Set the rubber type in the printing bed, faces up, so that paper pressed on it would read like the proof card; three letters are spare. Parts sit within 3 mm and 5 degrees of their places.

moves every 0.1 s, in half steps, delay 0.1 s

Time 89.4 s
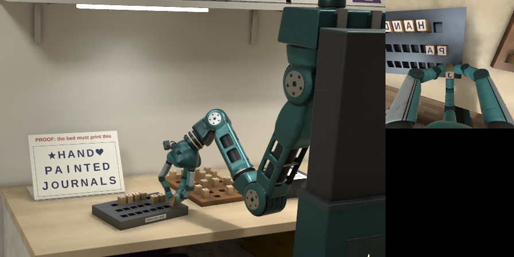C513 R497651689483598501597517515018t500483652i515509652m485509652e555635648

R492508501497500483500i495496498
R492512501497500481500i495496497m504497498
R492512501499500484500t500503499i496497498m503498499
R496506499500500490500t500501500i499499500m501499500
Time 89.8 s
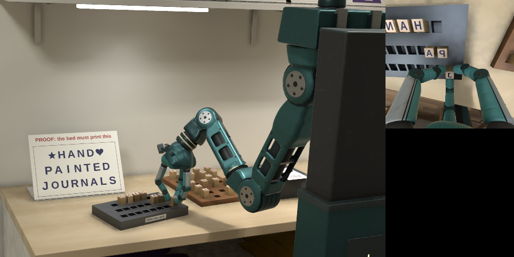C513 R496653690494600499599507514018t500483652i515509652m485509652e552634650

R498502499t500499500i501500500m499500500
Rt500499500i502501500m499501500
Rt500498500i502501500m498501500
Rt500498500i502501500m498501500
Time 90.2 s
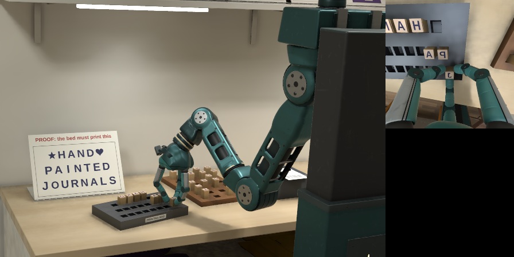C513 R495653689497600499599504514021t500481652i516509652m484509652e550633651

hold
Ri502501500m498501500
Rt500498500
Rm498501500
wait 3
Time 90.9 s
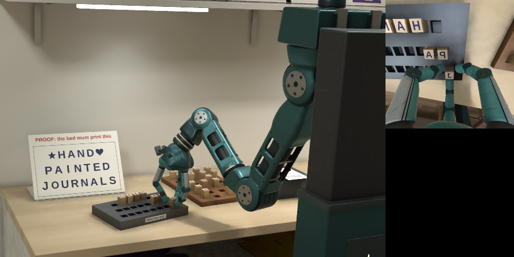C513 R495653689496600499599504514028t500478652i519511652m481511652e550633651

R500494500i501500500
R500484500
R500472500
R501466506
R505470528
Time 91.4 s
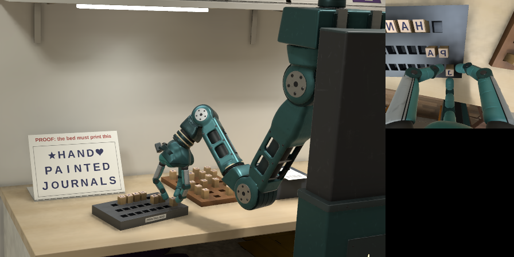C513 R495651689496600499599504515028t500478652i519511652m481511652e549632652

R512480557500504500500
R516488589500506497500
R518492610500508497500t500502500i498499500m501499500
R521494620501508498500t500502499i496498498m503498499
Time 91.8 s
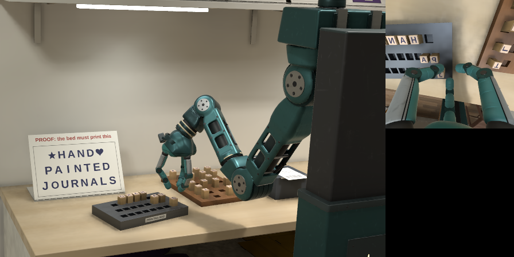C513 R497646698496600499599504513028t500478652i520511652m481511652e547628660

R523496624503508500500t500501500i499499500m501499500
R522496625503508500500t500501500i497498499m502499499
R522496625501510498500t500504499i494497498m505497498
R522496623502510497500t500499500i499500500m500500501
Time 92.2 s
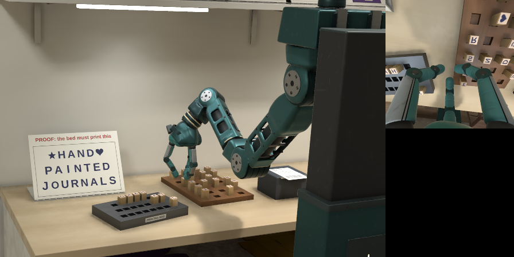C513 R502645727498600499600502506024t500479652i517510652m482510652e547617676

R520498619504508498500t500503499i497498499m504498499
R517498602503506500500t500498501i504502502m497502502
R514498581503506500500
R509504550
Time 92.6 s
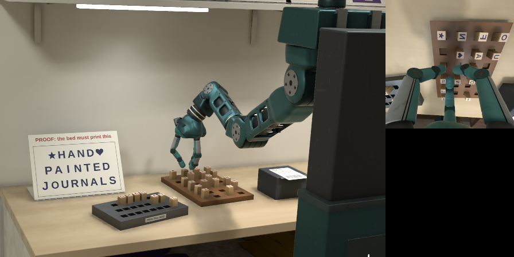C513 R506644751500600499600500500019t500481651i514508651m485509651e547599691

R504510525
R500512507
R498508503
R497506500
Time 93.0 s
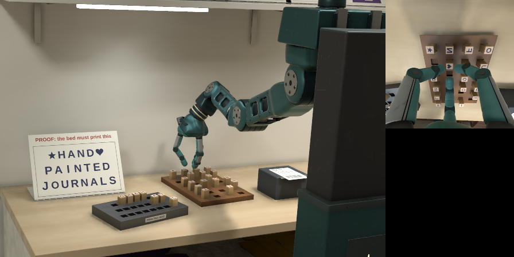C513 R508646758500600500600500499024t500480652i517510652m482510653e548591696

hold
hold
R500500500
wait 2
R501508498500502500500
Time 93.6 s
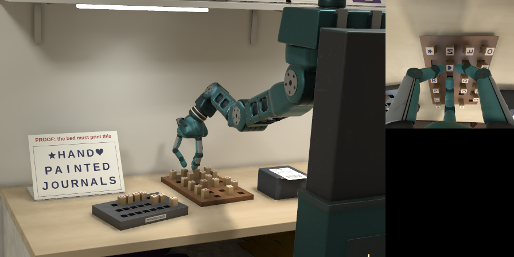C513 R507646758500600500600500499024t500480652i518510652m482510653e547591696

R501518498
R501526498
R500526500
R500524500
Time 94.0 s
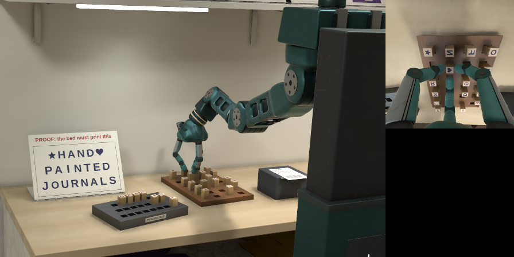C513 R508650758500600500600500498024t500480652i518510652m482510653e548592696

R500518500
R500512500
hold
hold
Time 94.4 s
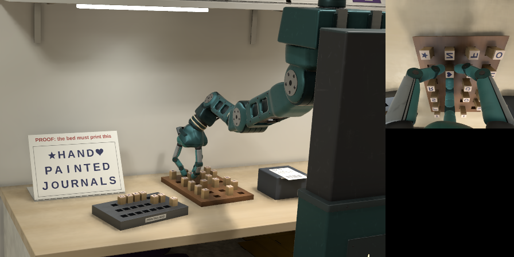C513 R508654758500600500600500498024t500480652i518510652m482510653e548592696

R500500500t500502500i498499500m503498500
Rt500504500i496498500m505497500
R500500500
Rt500501500i498499499m502499499
Rt500504498i494497497m506497497
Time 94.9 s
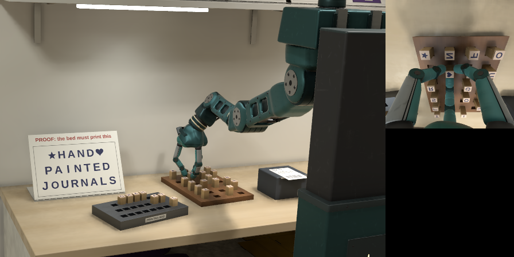C513 R508654758500600500600500498019t500482653i516509653m485509653e548592696

Rt500506497i492495495m508495495
hold
Rt500506497i492495496
hold
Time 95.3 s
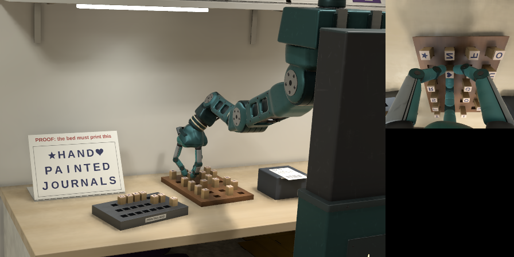C513 R508654758500600500600500498017t500483652i515509652m486508652e548592696

hold
R500492500t500506498
R500482500
R500468500
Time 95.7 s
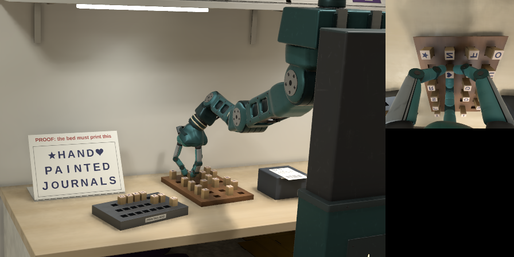C513 R508653758500600500600500498017t500483652i515509652m486508652e548592696

R498458499500498500500
R492454490500490500500
R483456476501476498500
R464472450501450498500
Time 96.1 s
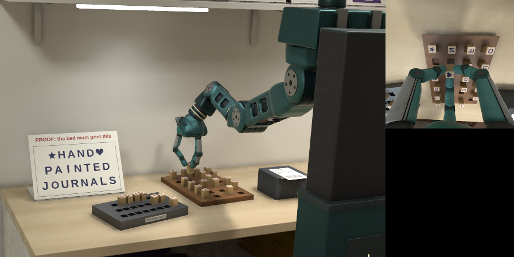C513 R507644757500600500600500503017t500483652i515509652m486508652e547592695

R447488429501424498500
R430496422507408500500
R419496431517404504500
R406498449530406509500
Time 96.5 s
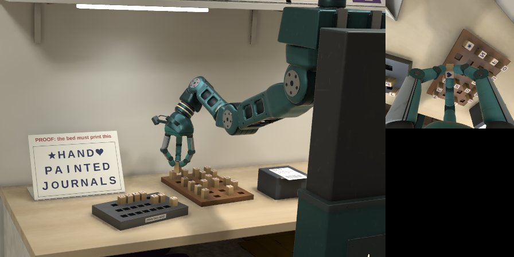C513 R494641743499600505583498556017t500483652i515509652m486508652e541593692

R400498469542412513500
R407500486549414510500
R418500499553416505500
R437498507554416496500
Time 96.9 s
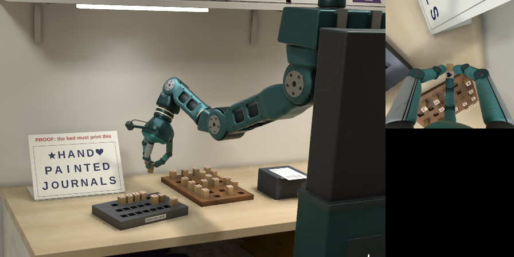C513 R474641738480593531532477592017t500483652i515509652m486508652e530596685

R453498511555416487500
R468496514553416481500
R479496512548416473500
R490496508545418463500
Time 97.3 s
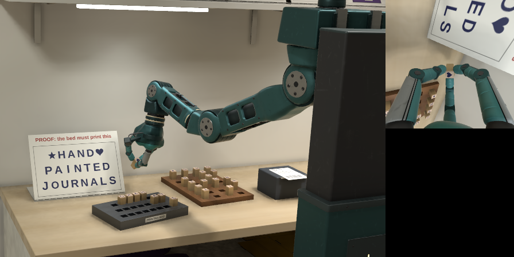C513 R464640741464581547473443577017t500483652i515509652m486508652e524596679

R499498502540418457500
R507500493533420450500
R515500486526420445500t500507497i493494497m507496497
R519498477518422439500i493494497
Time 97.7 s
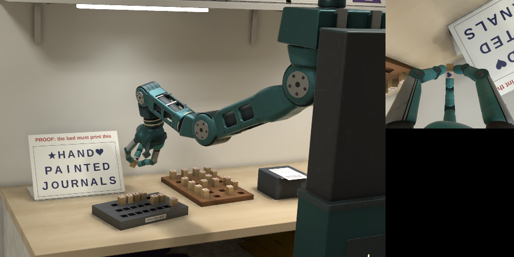C513 R465640741462580546420446527017t500483652i515509652m486508652e520597675

R518496467511424435500i493494497
R517496451504424435500i493494496
R515498437496424436500i493494496
R506498419486422436500i493494496
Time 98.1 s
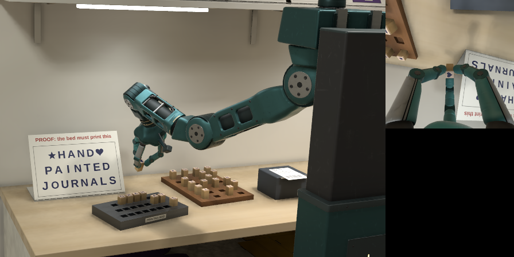C513 R469639732479592533405488472017t500483652i515509652m486508652e516598669

R493500402478420441500i493494496
R477500389472416449500i493494496
R466502381469414457500i493494496
R454502385470412467500i493494496
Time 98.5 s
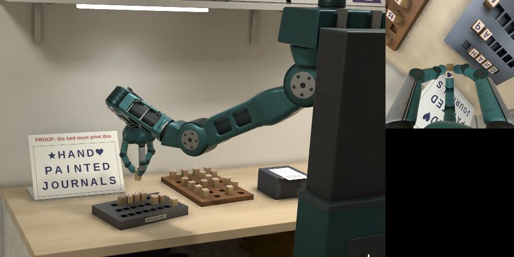C513 R467639710504599512438512422017t500483652i515509652m486508652e510600660

R447502395472410478500i493494496
R446500413478416487500i493494496
R453500431484430491500i493494496
R468506455489454495500i493494496
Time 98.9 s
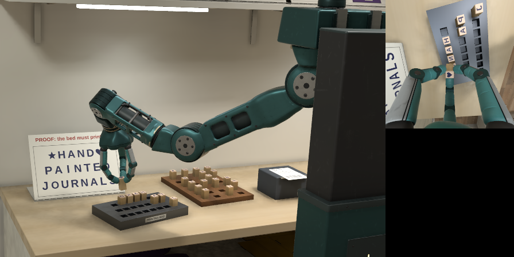C513 R456640689517599501498502400017t500483652i515509652m486508652e506601649

R483510476493476500500i493494496
R494512491i493494496m506495497
R498510499499498502500i493494496
Ri493494496
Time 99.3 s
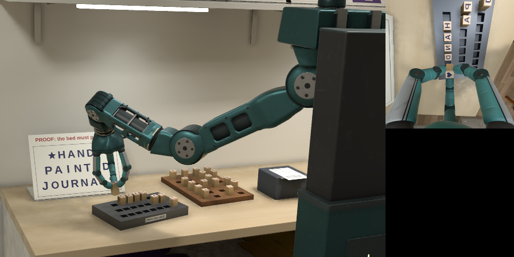C513 R453642684518598500514497401017t500483652i515509652m486508652e505602646

R500502500i493494496m506495497
Ri493494496m506495497
Ri493494496m506495497
Ri493494496m506495497
Ri493494496m506495497
Ri493494496m506495497
Ri493494496m506495497
Ri493494496m506495497
R502506501i493494496m506495497
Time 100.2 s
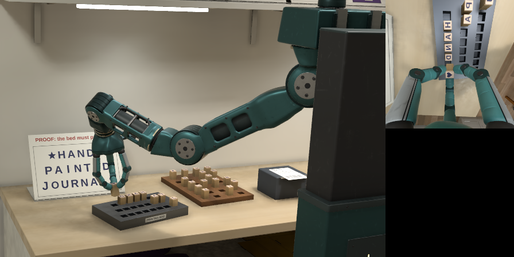C513 R453642684518598500514497401017t500483652i515509652m486508652e506602646

R502514501i493494496m506495497
R502520501i493494496m506495497
R499522502i493494496m506495497
R500522500i493494496m506495497
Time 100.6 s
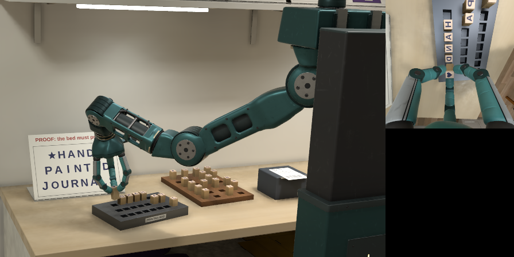C513 R453645684518598500514497401017t500483652i515509652m486508652e506603646

R500518500i493494496m506495497
R497512500i493494496m506495497
R497506500i493494496m506495497
R494504501i493494496m506495497
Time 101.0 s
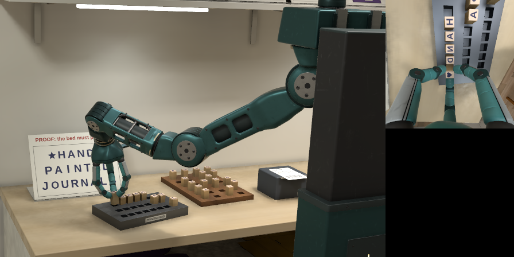C513 R453649684518598500514497401017t500483652i515509652m486508652e506604646

R494504501i493494496m506495497
R498504499502500504500i493494496m506495497
R503506500503500507500i493494496m506495497
R504506501501500506500i493494496m506495497
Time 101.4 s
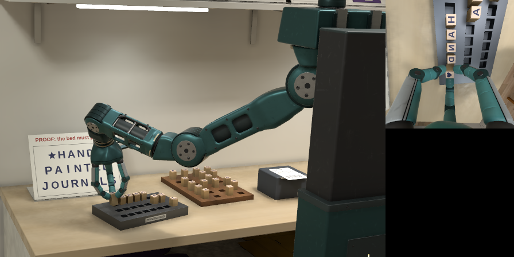C513 R452650684516599501514498401017t500483652i515508652m486508652e506604646

R502502501i493494496m506495497
Ri493494496m506495497
Ri493494496m506495497
Ri493494496m506495497
R504504501501500508500i493494496m506495497
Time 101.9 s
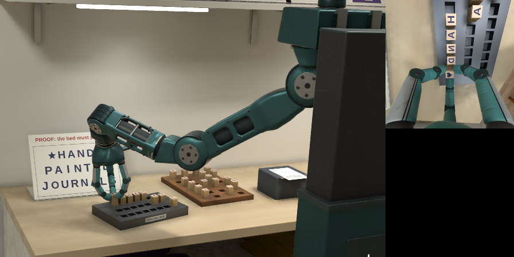C513 R452650684515599501514499401017t500483652i515508652m486508652e508606645

R508508499501500516500i493494496m506495497
R510512500502500518500i493494496m506495497
R507510500503500517500t500506497i495495497m504497498
R506508499500500510500t500502499i498498499m501499499
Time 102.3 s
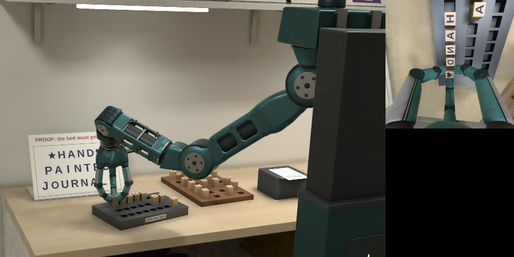C513 R453652684506600502515501401017t500483652i515508652m486508652e513612644

Rt500499500i501500500m499500500
Rt500498500i501501500m499501500
Rt500498500i502501500m498501500
Rt500498500i502501500m498501500
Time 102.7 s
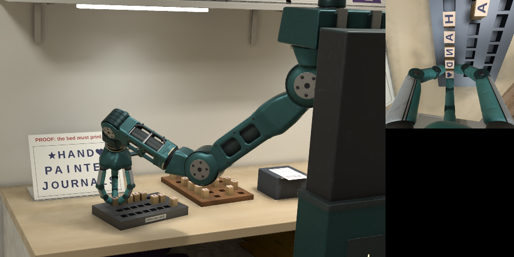C513 R454653684501600502514502401021t500481652i516509652m484509652e515615644

Rt500497500i502501500m497501500
Ri502501500m497502500
Ri502501500
hold
hold
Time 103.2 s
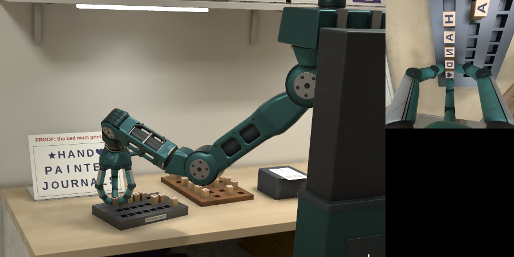C513 R454653684501600502515502401027t500478652i519511652m481511652e515615644

hold
R500492500
R500484500
R500472500
R504466505500502500500
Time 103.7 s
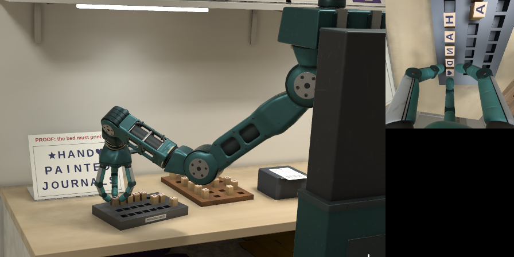C513 R454651684501600502515502401028t500478652i519511652m480511652e515614644

R514472529503508502500
R529484557505514503500
R544494584505520503500
R554496604507526505500t500501500i499499500m502499500
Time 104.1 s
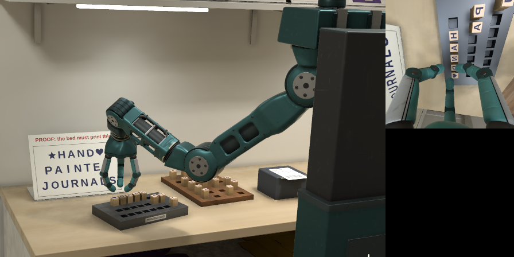C513 R458645692500600504507504400028t500478652i519511652m480511652e515613647

R560498613507530507500t500503499i496498498m504498498
R559498614509530509500t500501500i499499500m501499500
R559498614509528509500t500502500i497498499m503498499
R558496613509528509500t500499501i501500501m499501501
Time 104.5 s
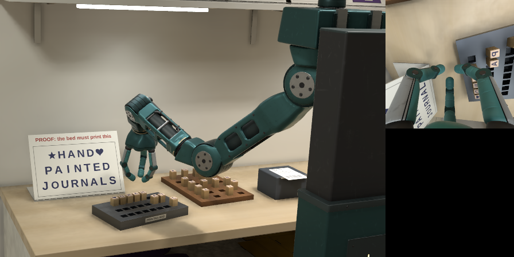C513 R470645716496599510486509401024t500480652i517510652m483510652e520613657

R559498614506528509500t500502499i497498499m503498499
R559498614506530509500t500499501i501501501m499501501
R559498614508530510500
R555498609508528510500t500499501
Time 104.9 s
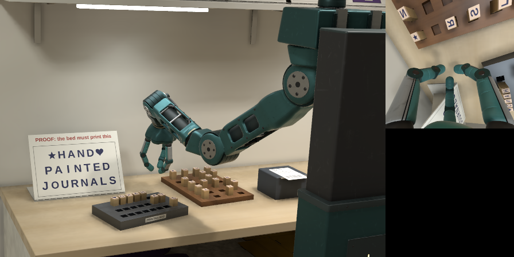C513 R483645741492598515464511407022t500480652i516509652m484509652e525609669

R550498593506522509500
R541500575505518506500
R524506546504512505500
R511510522503506502500
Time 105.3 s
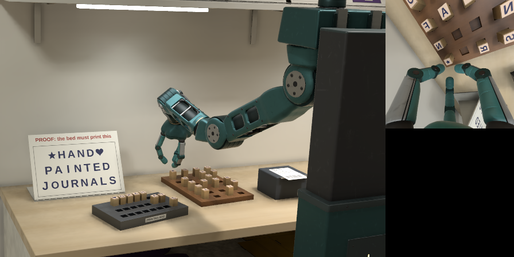C513 R492645759489597520451512414024t500479653i518510653m483510653e529601680

R503510509
R500508503
hold
hold
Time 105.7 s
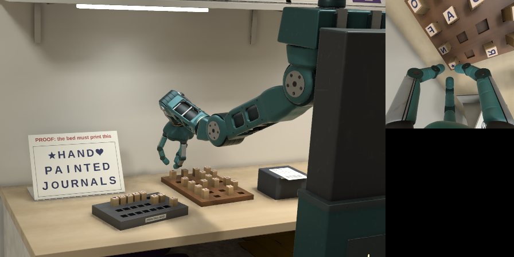C513 R493647762489597521448512415024t500479653i518510653m482510653e530599682

R500502500
hold
hold
hold
R501508498499502502500
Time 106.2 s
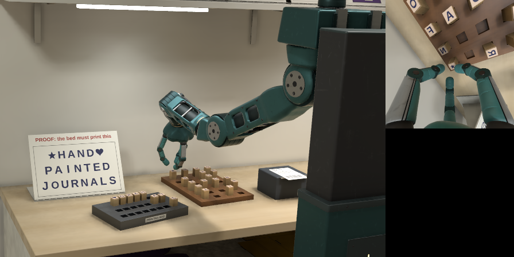C513 R493647762489597521448513415024t500479653i518510653m482510653e530599682

R501516498
R501524498
R500526500
R500524500
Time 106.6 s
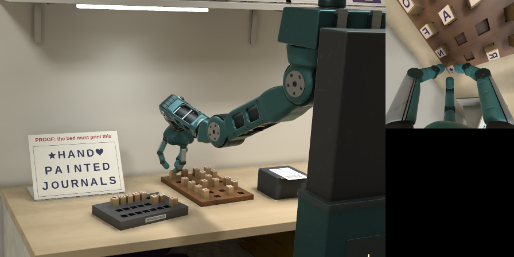C513 R493650762488597521447512416024t500479653i518510653m482510653e530600682

R500518500
R500512500
R500506500
hold
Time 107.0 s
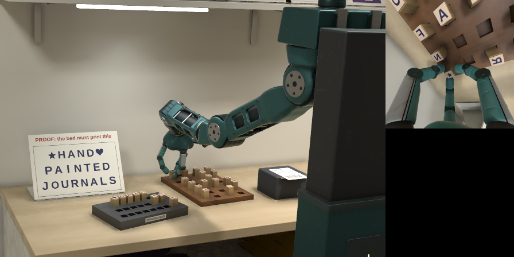C513 R493654761488597521447512416024t500479653i518510653m482510653e530600682

hold
Rt500504500i497498500m503499500
Rt500503499i498499499m502499499
Rt500506498i493496497m507496497
Rt500501500i499499500m501500500
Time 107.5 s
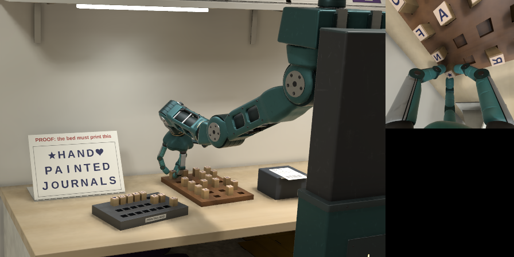C513 R493654762488597521447512416021t500482653i516509652m484509652e530600682

Rt500504499i496498499m504498499
Rt500507497i492495496m508495496
hold
Rt500504498i495497497m505497497
hold
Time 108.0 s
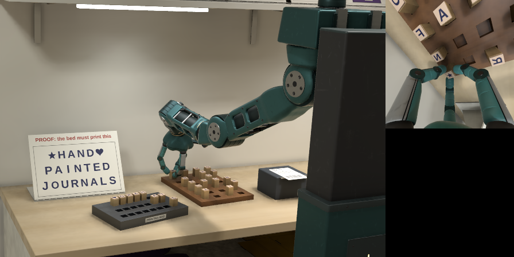C513 R493654762488597521447512416018t500483652i515509652m485509652e530600682

hold
R500492500i495497498
R500482500
R500468500
R498458499
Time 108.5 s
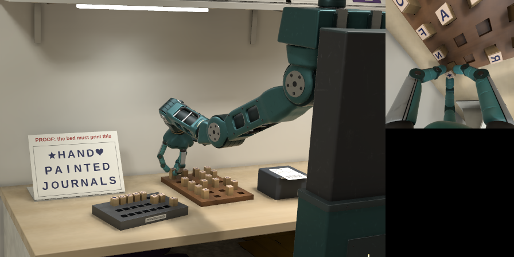C513 R493652762488597521447512416018t500483652i515509652m485509652e530600682

R496452488498508503500
R492454473493522507500
R486468451484546516500
R480484435478568521500t500505498i494497497m506496497
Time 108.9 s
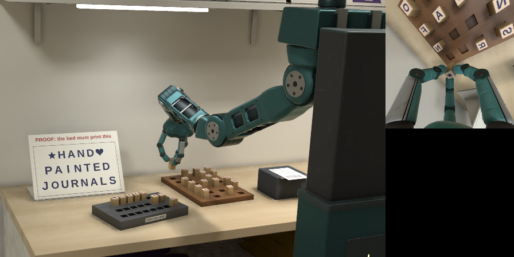C513 R492642758486597519438507422018t500483652i515509652m485509652e529599681

R473494437477584526500t500506498i493496497m507496497
R466494452478590531500m508495497
R457496475481590538500
R450496494485590543500t500506497
